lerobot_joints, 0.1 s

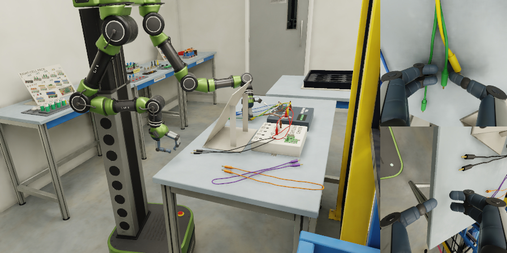R joints -1 -43 135 0 -99 2, 256 -219 896, 54 0 -84, 84 -1 54, 21, tips 0 -20 130, 12 18 131, -12 18 130. L joints 16 20 72 38 -93 96, 580 300 861, -6 2 -100, 33 -94 -3, 18, tips 0 18 129, 12 -18 131, -12 -17 130. Torso joints 704. Base. Camera 629 -1438 1505, -21 91 -36, 98 20 -7
{"right_j1.pos": -1.4, "right_j2.pos": -43.3, "right_j3.pos": 135.4, "right_j4.pos": 0.3, "right_j5.pos": -99.1, "right_j6.pos": 1.9, "right_grip.pos": 17, "right_thumb_x.pos": 0.0, "right_thumb_y.pos": -19.7, "right_thumb_z.pos": 129.7, "right_index_x.pos": 11.5, "right_index_y.pos": 18.3, "right_index_z.pos": 130.9, "right_middle_x.pos": -11.5, "right_middle_y.pos": 18.3, "right_middle_z.pos": 130.3, "left_j1.pos": 16.3, "left_j2.pos": 20.4, "left_j3.pos": 72.3, "left_j4.pos": 38.2, "left_j5.pos": -92.5, "left_j6.pos": 95.6, "left_grip.pos": 15, "left_thumb_x.pos": 0.0, "left_thumb_y.pos": 17.9, "left_thumb_z.pos": 128.8, "left_index_x.pos": 11.5, "left_index_y.pos": -17.6, "left_index_z.pos": 130.5, "left_middle_x.pos": -11.5, "left_middle_y.pos": -17.4, "left_middle_z.pos": 130.5, "t1.pos": 704.1, "forward.pos": 0.0, "left.pos": 0.0, "turn_left.pos": 0.0}

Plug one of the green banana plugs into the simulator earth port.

{"right_j1.pos": -1.3, "right_j2.pos": -43.4, "right_j3.pos": 135.5, "right_j4.pos": 0.3, "right_j5.pos": -99.1, "right_j6.pos": 1.8, "right_grip.pos": 17, "right_thumb_x.pos": 0.0, "right_thumb_y.pos": -19.6, "right_thumb_z.pos": 129.7, "right_index_x.pos": 11.5, "right_index_y.pos": 18.1, "right_index_z.pos": 131.0, "right_middle_x.pos": -11.5, "right_middle_y.pos": 19.1, "right_middle_z.pos": 130.4, "left_j1.pos": 16.2, "left_j2.pos": 20.2, "left_j3.pos": 75.7, "left_j4.pos": 38.1, "left_j5.pos": -95.2, "left_j6.pos": 97.9, "left_grip.pos": 17, "left_thumb_x.pos": 0.0, "left_thumb_y.pos": 21.1, "left_thumb_z.pos": 131.8, "left_index_x.pos": 11.5, "left_index_y.pos": -17.9, "left_index_z.pos": 131.0, "left_middle_x.pos": -11.5, "left_middle_y.pos": -17.3, "left_middle_z.pos": 130.6, "t1.pos": 704.0, "forward.pos": 0.0, "left.pos": 0.0, "turn_left.pos": 0.0}
